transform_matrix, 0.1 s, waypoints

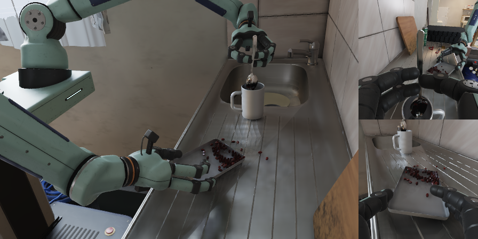R 667 -59 36, 46 78 -43, 86 -51 -2, 86, tips 0 -60 176, 15 31 176, -15 65 178. L 782 271 189, 21 -93 -30, -96 -25 9, 0, tips 0 12 159, 15 -7 160, -15 -7 160. Camera 865 -605 469, -32 82 -47, 94 31 -11
right matrix: 0.238 0.858 0.456 0.667 0.354 -0.514 0.782 -0.059 0.905 -0.024 -0.426 0.036; gripper: 0.086; thumb: 0.000 -0.060 0.176; index: 0.015 0.031 0.176; middle: -0.015 0.065 0.178
left matrix: 0.162 -0.963 0.215 0.782 -0.273 -0.253 -0.928 0.271 0.948 0.092 -0.304 0.189; gripper: 0.000; thumb: 0.000 0.012 0.159; index: 0.015 -0.007 0.160; middle: -0.015 -0.007 0.160

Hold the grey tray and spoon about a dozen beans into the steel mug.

right matrix: 0.239 0.857 0.457 0.668 0.352 -0.515 0.782 -0.060 0.905 -0.026 -0.425 0.036; gripper: 0.070; thumb: 0.000 -0.035 0.174; middle: -0.015 0.030 0.175
left matrix: 0.162 -0.964 0.212 0.783 -0.279 -0.251 -0.927 0.268 0.946 0.091 -0.310 0.210; thumb: 0.000 0.009 0.156; index: 0.015 -0.004 0.159; middle: -0.015 -0.004 0.158
